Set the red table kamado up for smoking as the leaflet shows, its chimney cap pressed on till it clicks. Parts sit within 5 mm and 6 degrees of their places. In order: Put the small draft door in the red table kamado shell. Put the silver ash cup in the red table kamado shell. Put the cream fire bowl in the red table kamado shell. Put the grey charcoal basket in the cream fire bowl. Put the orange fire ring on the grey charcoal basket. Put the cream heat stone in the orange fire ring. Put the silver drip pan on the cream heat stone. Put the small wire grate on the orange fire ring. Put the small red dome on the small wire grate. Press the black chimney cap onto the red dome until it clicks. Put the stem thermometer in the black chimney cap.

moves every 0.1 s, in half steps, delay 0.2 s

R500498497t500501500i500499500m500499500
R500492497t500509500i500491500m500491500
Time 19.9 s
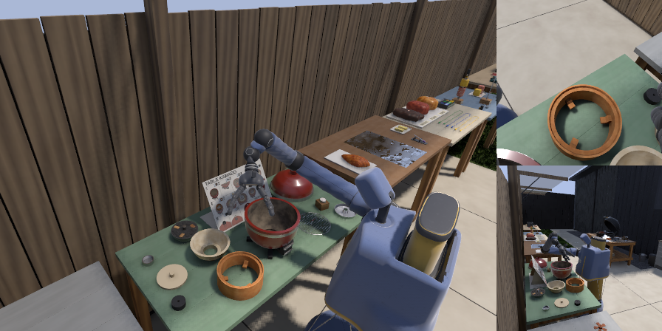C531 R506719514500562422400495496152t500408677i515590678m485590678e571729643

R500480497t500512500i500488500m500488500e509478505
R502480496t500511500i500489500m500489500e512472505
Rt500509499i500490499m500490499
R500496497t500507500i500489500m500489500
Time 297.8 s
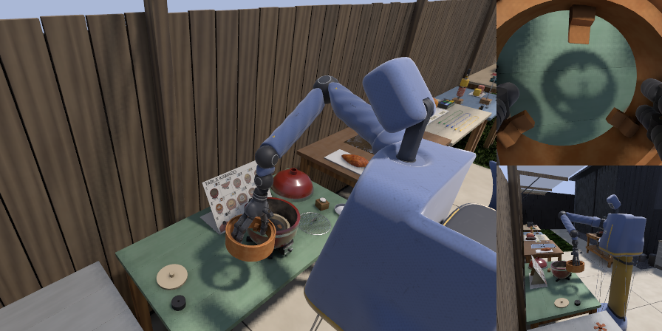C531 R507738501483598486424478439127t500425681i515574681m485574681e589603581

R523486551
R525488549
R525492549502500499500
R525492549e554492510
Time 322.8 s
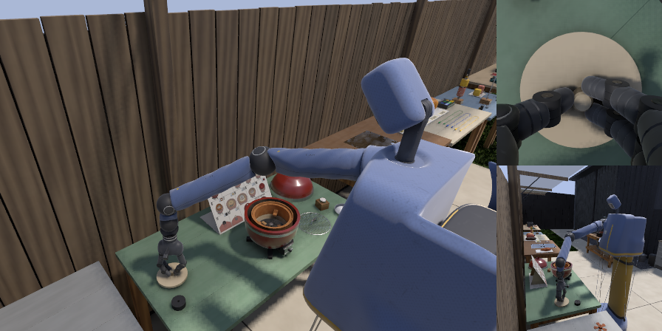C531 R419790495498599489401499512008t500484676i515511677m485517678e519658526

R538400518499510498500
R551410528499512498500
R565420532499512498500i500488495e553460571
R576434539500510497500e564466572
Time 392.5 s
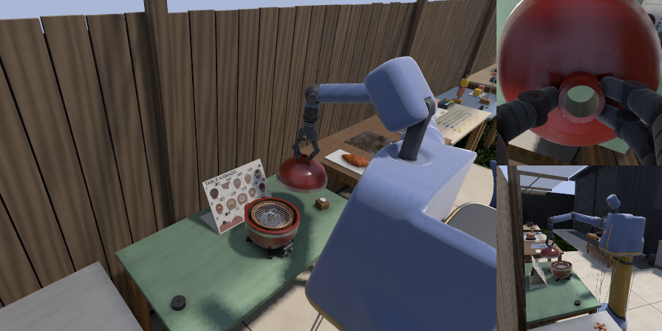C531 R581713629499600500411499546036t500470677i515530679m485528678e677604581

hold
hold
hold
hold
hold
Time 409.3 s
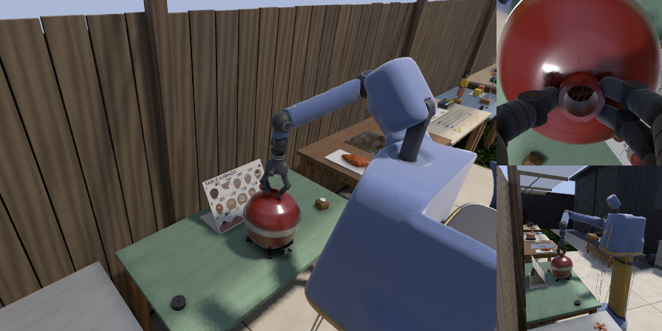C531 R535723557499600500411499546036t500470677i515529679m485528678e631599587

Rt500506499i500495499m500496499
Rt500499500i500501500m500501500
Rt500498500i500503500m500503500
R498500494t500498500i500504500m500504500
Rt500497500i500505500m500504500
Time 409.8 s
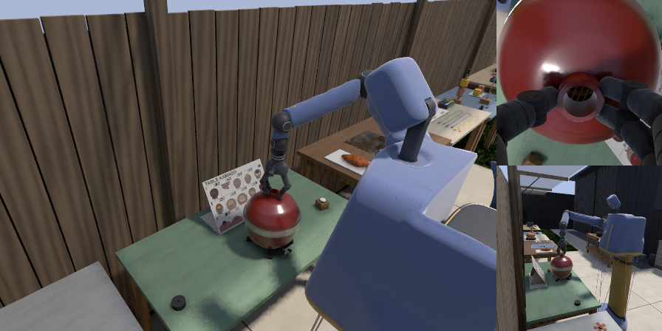C531 R535723557499600500411499546038t500468677i515529679m485528678e631599587

Rt500489499i500511500m500512500
Rt500487499i500510500
Rt500492499i500508499
Rt500498500
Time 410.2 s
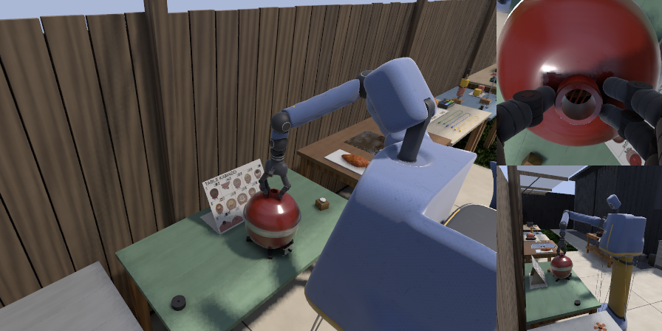C531 R534723557499600500411499546049t500463677i515535679m485534678e631599588

Rt500502500
hold
hold
R499476496t500493500i500507500m500508500e503486497
R495456491e507474496
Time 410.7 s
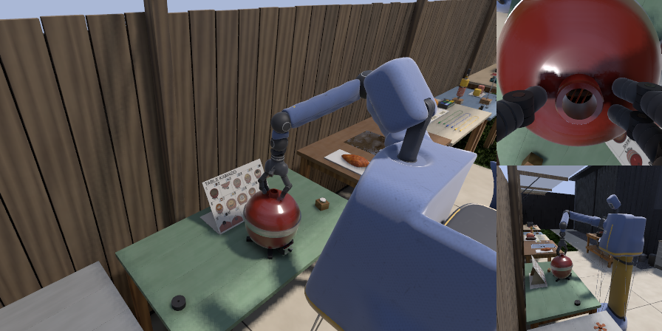C531 R534723557499600500411499546064t500456676i515543678m485542678e631600587

R480448475500496503500e496476495
R462456456498492507500e483484495
R443488443498490510500e467506501
R436524434496490511500e451526504
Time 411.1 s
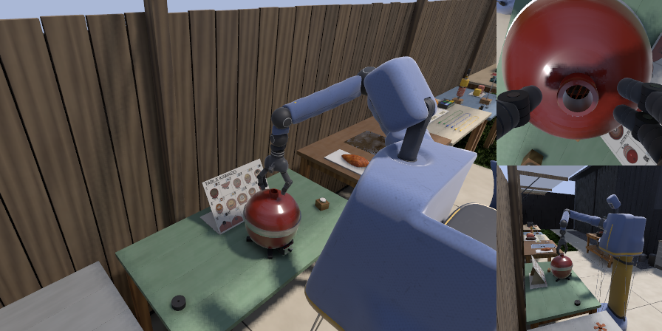C531 R533716555498600500411498545077t500449676i515549678m485549678e631595587

R433542431495490512500e446536503
R434546432495490512500e448542503
R436546431496490514500e446546500
R436546431496490514500e449548501
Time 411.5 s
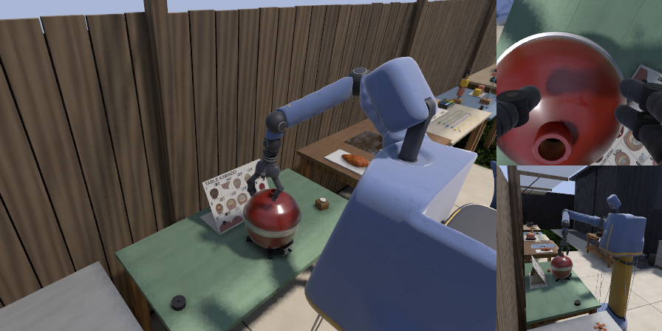C531 R517720540490599496408492538078t500449676i515549678m485550678e615600587

R436546431496490514500e446548497
R436546431497488515500
R436546431499488514500
R436546431499490514500
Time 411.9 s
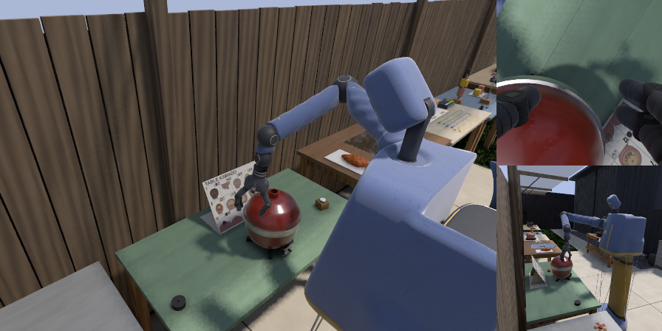C531 R502731525481598492406484531078t500449676i515550678m485550678e601609586

R435546429497490515500e447556489
R436546431497490515500e451554488
R436548431499490514500e446560485
R434546432499490514500
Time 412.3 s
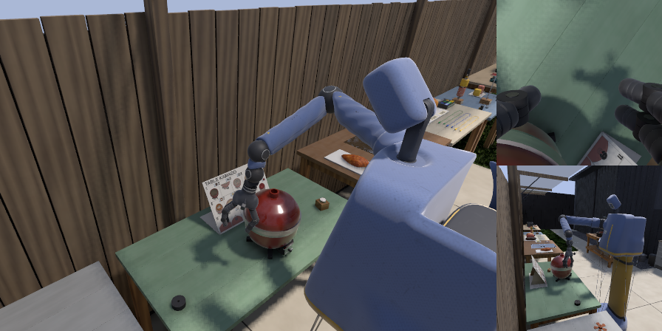C531 R488742510473596489406476523078t500449676i515550678m485550678e587620582

R436548431497490515500e452560480
R436548434499490514500
R436548431502490512500
R433546431502490509500e433552462
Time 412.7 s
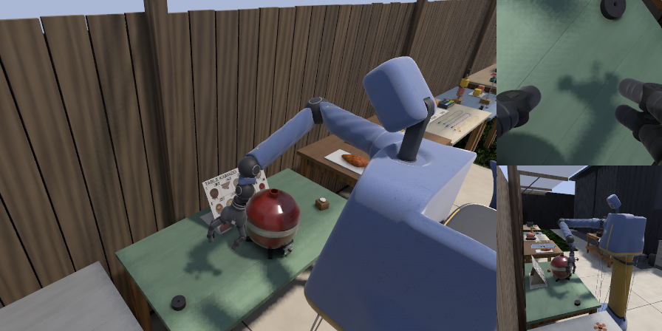C531 R473752495465592485407467516078t500449676i515550678m485550678e574632577

R433546431502492506500e426546454
R433546431504492505500e421540448
R433546431505490503500
R436546434505490503500
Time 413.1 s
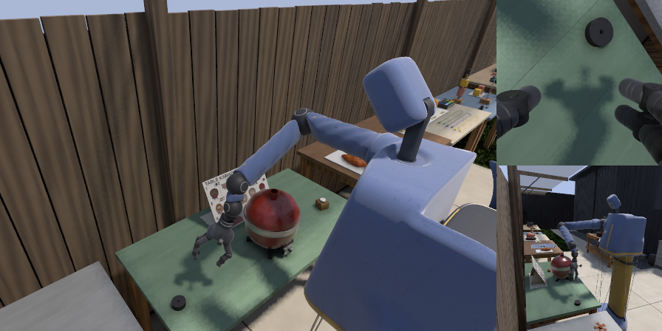C531 R459763480462591484408463509078t500449676i515550678m485550678e557642567

R442546439505492503500e436538444
R451546447504492502500
R468542467
R487536485
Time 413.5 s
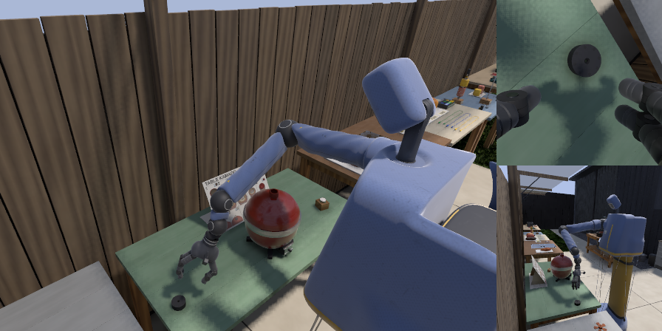C531 R445773466462591484408461501078t500449676i515550678m485550678e542650554

R499520496
hold
R500498500501500502500
hold
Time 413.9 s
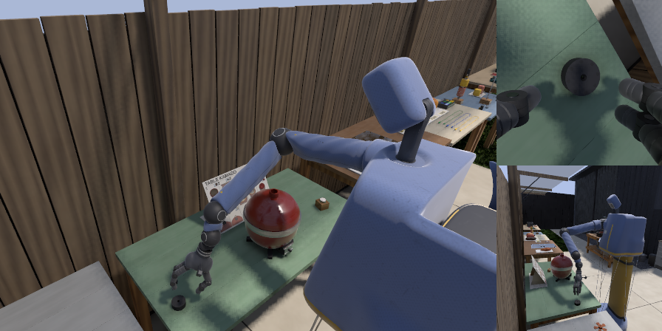C531 R442780463462591484408461500078t500449676i515550678m485550678e540654552

R497500497t500501500i500499500m500499500
R493506495502500493500t500504500i500497500m500497500
R486512493503500485500t500501500i500499500m500499500
R477520488504498476500t500504500i500497500m500497500e442492444
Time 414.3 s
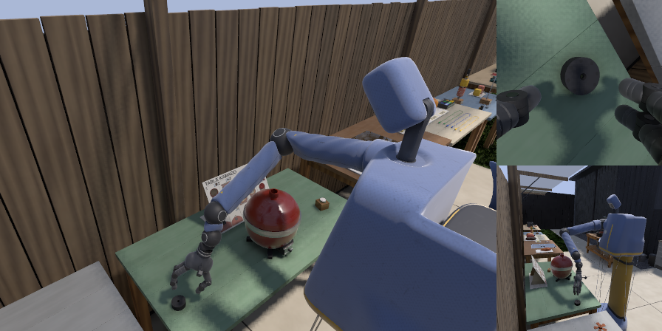C531 R442780464462591484408461499078t500449676i515549678m485550678e539654550

R471528487506498469500t500499500i500500501m500500499e428494425
R469530487505498465500i500500501m500500499e420498408
R470532486505500465500i500501500m500501500e423508400
R476536489506500472500
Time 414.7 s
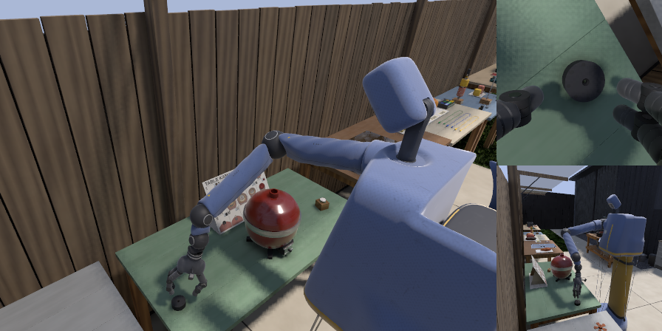C531 R437786462480597486402480497073t500451676i515548678m485547678e524654535

R484542493505498481500t500501500i500499499m500500501
R492542496504498489500t500504500i500497500m500496500
R497536497t500502500i500498500m500498500
R502520499t500505500i500496500m500496500
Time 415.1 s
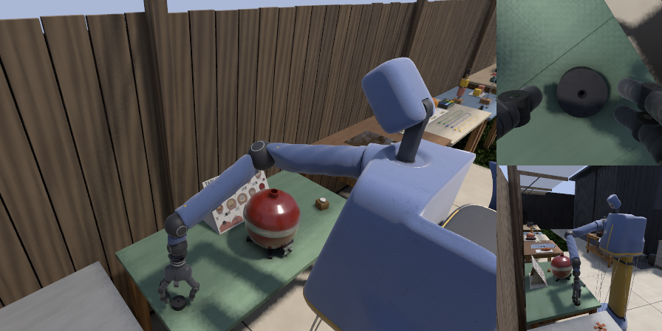C531 R433795460499599489400499496074t500451676i515547678m485548678e515659519

Rt500499500i500500501m500499500
Rt500499500i500501500m500500501
R502498499t500504500i500496500m500496500
Rm500495500
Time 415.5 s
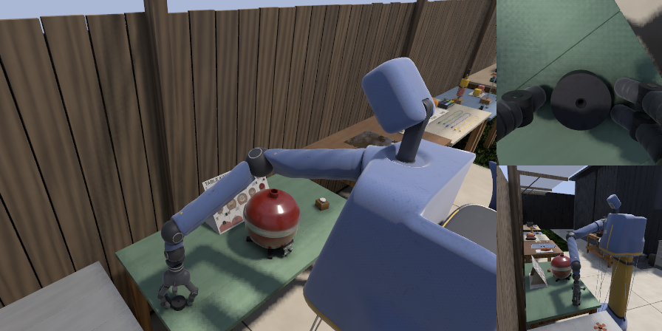C531 R432799460500599490400500496069t500454677i515545678m485545678e514661518

Ri500495500
Rt500505500i500495500m500495500
Rt500505500i500495500m500495500
Rt500505500i500495500m500495500
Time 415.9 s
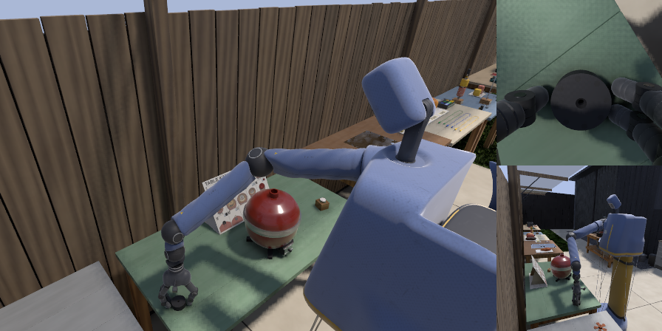C531 R432799460500599490400499496062t500457677i515542678m485541678e514661518

Rt500505500i500495500m500494500
Rt500501500i500495500m500499500
Rt500504499i500497499m500496499
Rt500513497i500491498m500490498
Rt500521494i500485496m500484496
Rt500523494i500484496m500483496
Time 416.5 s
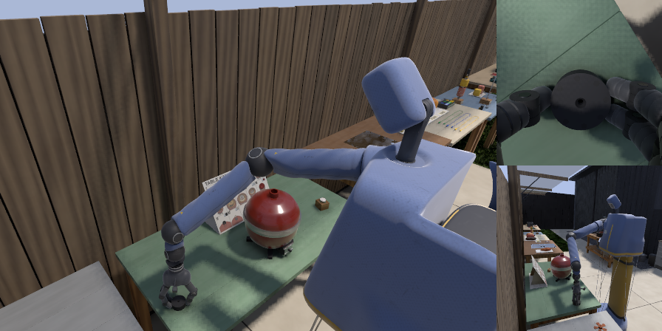C531 R432799460500599490400499496052t500462677i515536678m485537678e514661518

Ri500483496m500482496
Rt500522494
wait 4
R501498502
hold
hold
hold
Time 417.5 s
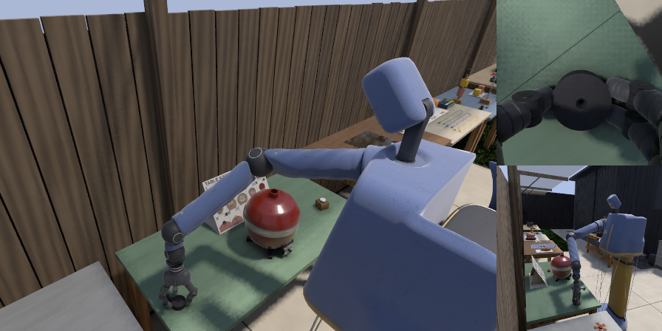C531 R432799460500599490400499496049t500464676i515535678m485537678e515661518

R502478499
R504454499e500472513
R511430507500504500500e504454527
R521416516500506500500e515450544
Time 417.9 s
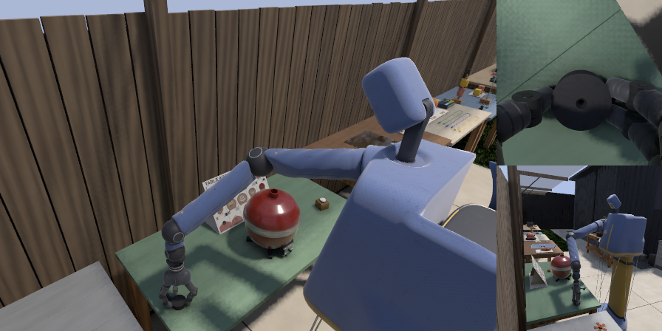C531 R433798460500599490400499496049t500464676i515535678m485537678e515660519

R534412532500508500500e524448558
R548420543499508498500
R559430553499508498500
R564440559500510497500
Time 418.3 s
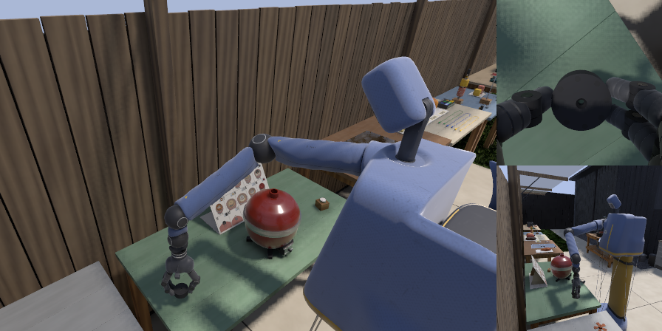C531 R438779466498600490400499501049t500464676i515535678m485537678e521646533

R566444562500510497500e559460573
R566446562499508498500e564462572
R565446561499508498500e566462568
R565446561500510497500
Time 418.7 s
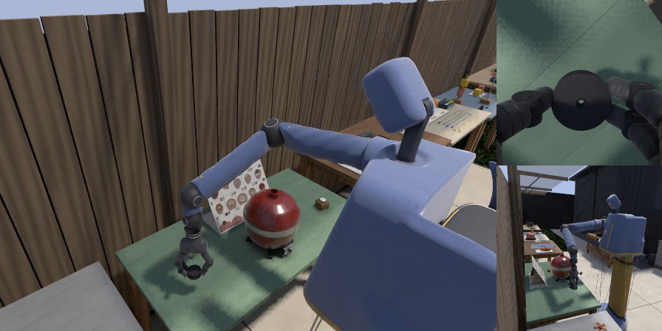C531 R452767479498599490400499508049t500464676i515535678m485537678e535637550

R565446561502510499500
R565446561502508499500e572468557
R565448561500508497500
R563446562499510498500
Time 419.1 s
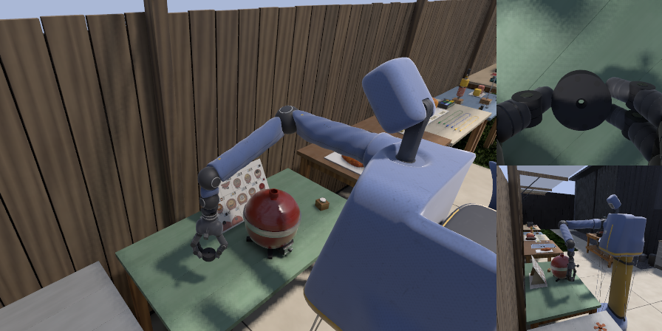C531 R466755493497600491401498515049t500464676i515535678m485537678e551629564

R565446561499510498500
R565446561500510497500e579454544
R564446559502510499500e580454538
R564444559502508499500e583460535
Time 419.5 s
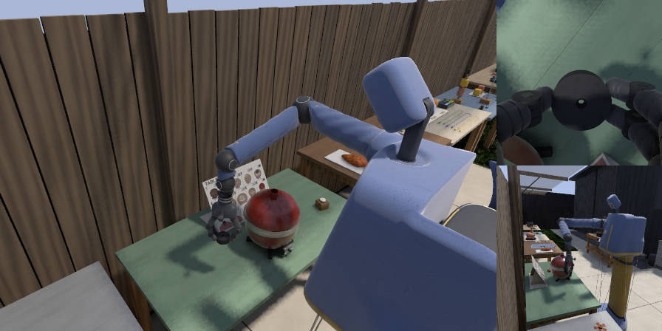C531 R481744507496599490403499522049t500464676i515535678m485537678e569621575

R565446561499508498500e589466533
R562444560499510498500e592466531
R564448559500510497500e592474528
R562444560502508499500e589468520
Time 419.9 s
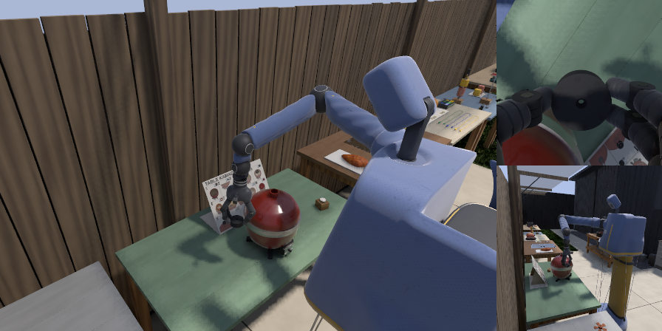C531 R495732521496599491404499529049t500464676i515535678m485537678e589613583

R564446559500508500500e594466517
R564444559499510498500
R564444559500510497500
R564446559502508499500
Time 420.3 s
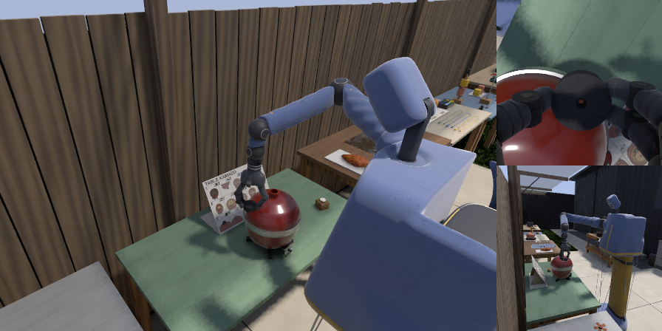C531 R509721535495599491407498536049t500464676i515535678m485537678e611605587

R562446560500508500500e592478502
R565446561499510498500e595476500
R564444559502510499500e590480496
R562448557502510499500e585482493
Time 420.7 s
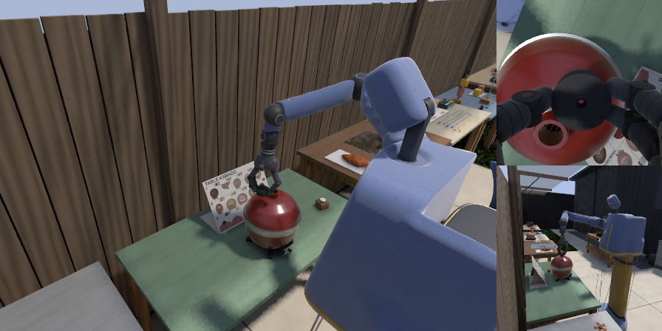C531 R524709549494599491409498542049t500464676i515535678m485537678e632600588

R557472551500508497500e569472490
R545498543499506498500e552466488
R526518525e526472491
R509528508e506492498
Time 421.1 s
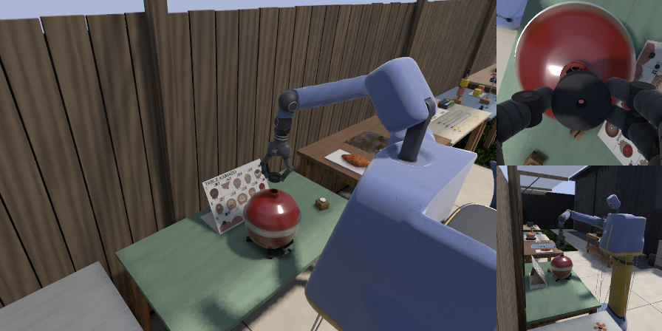C531 R537702562494599491412499548049t500464676i515535678m485537678e648594586

R502518499
hold
hold
hold
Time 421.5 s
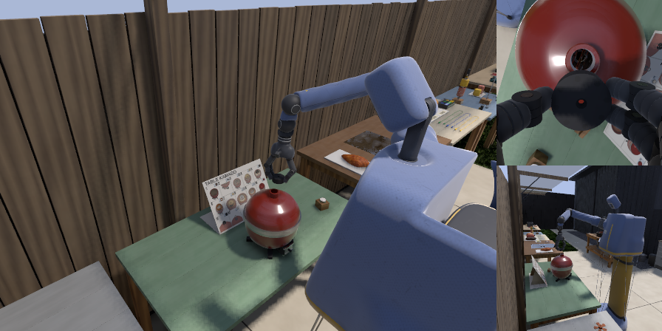C531 R539707564494599491413499549049t500464676i515535678m485537678e648593585

R499496496
hold
R496498495
hold
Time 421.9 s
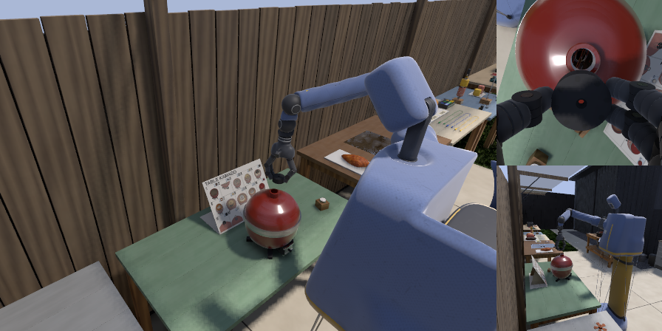C531 R540707564494599491413499549049t500464676i515535678m485537678e648593585

R498496494
hold
hold
R491506479503500500500
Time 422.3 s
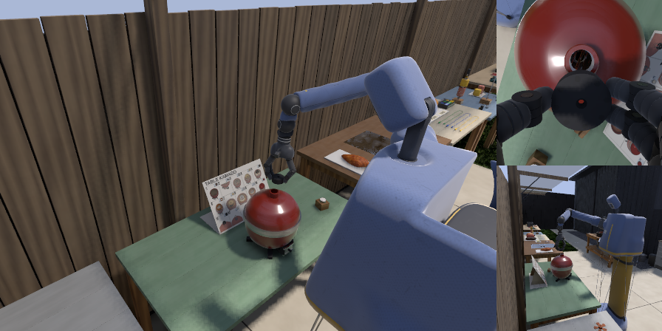C531 R539707564494599491413499549049t500464676i515535678m485537678e647593585

R481518464
R480532462
R483540470e474520506
R490536482
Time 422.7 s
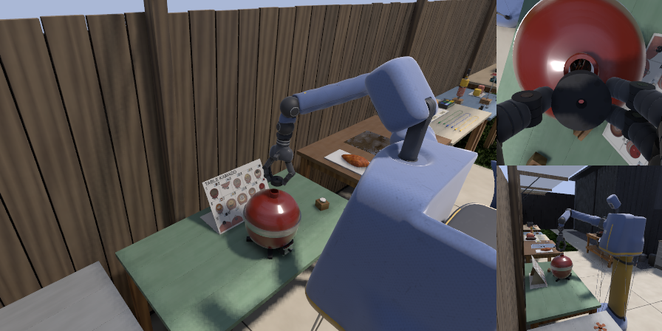C531 R537709560494600492413499549049t500464676i515535678m485537678e644594586

R498526491
R502522496
R503520497
R500518497
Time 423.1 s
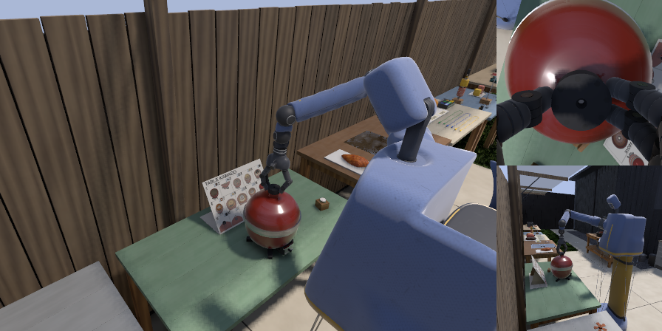C531 R535718557494600492413499549049t500464676i515535678m485537678e639598587

R499516498
R499522498
R500528497
R500524497
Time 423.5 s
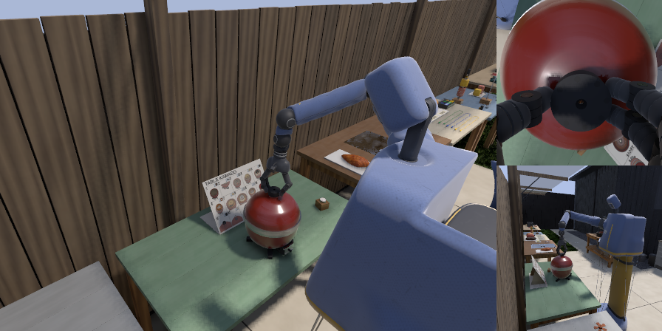C531 R535721557494599492413498549049t500464676i515535678m485536678e639600588

R500516497500502500500
hold
hold
R500500497e499496498
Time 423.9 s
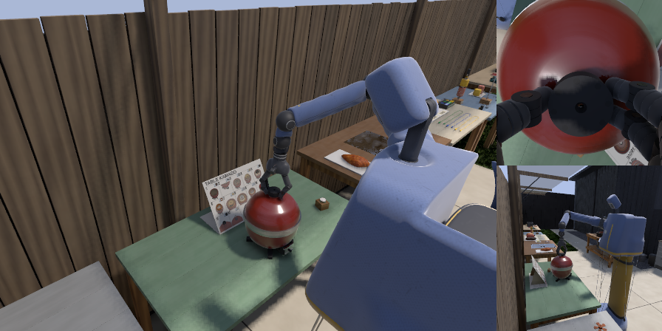C531 R535723557493599492413498549049t500464676i515534677m485536678e639601588

R500490497
R500490497
R500490497
hold
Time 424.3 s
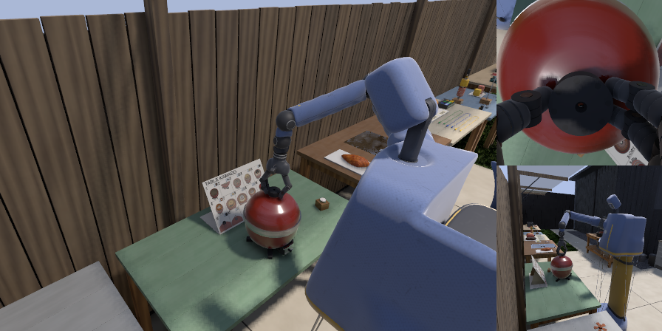C531 R535723557494599492413498549049t500463676i515534678m485536678e639600587

hold
Rt500512497i500492498m500491498
Rt500499500i500499500m500499500
Rt500498500i500501500m500501500
Rt500497500i500503500m500503500
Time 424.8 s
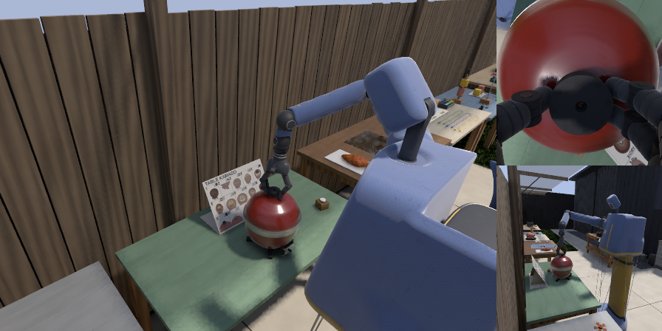C531 R535723557493599492413498549050t500463677i515535678m485536678e639600587

Rt500497500i500504500m500504500
Rt500493500i500508500m500508500
Rt500491500i500510500m500509500
hold
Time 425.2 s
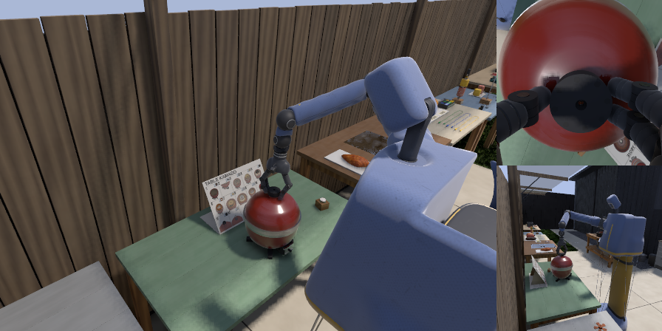C531 R535722557493599492413498550059t500458677i515540678m485541678e639599587

hold
hold
hold
hold
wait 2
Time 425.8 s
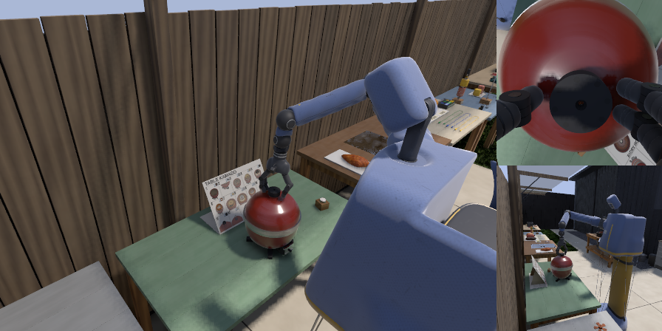C531 R535722557494599492413498550073t500451677i515547678m485548678e639600587

R502498496
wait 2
R500496497
hold
R500494497t500504500i500496500m500496500
R500476497t500512500i500488500m500488500
R503454500t500506499i500496499m500496499
